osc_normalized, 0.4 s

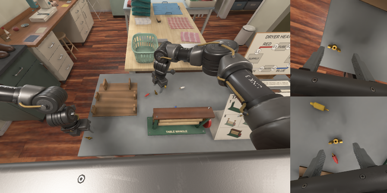R 603 -115 78, 2 1 -100, -89 -46 -2, 64. L 316 315 77, 0 0 -100, 8 -100 0, 64. Base. Camera 121 -3 694, 56 -3 -83, -5 -100 0

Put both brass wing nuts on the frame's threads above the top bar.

[0.030, 0.029, -0.070, -0.019, 0.027, -0.120, -0.16, -0.090, 0.040, -0.061, 0.000, 0.002, -0.237, -0.16, 0.000, 0.000, 0.000]
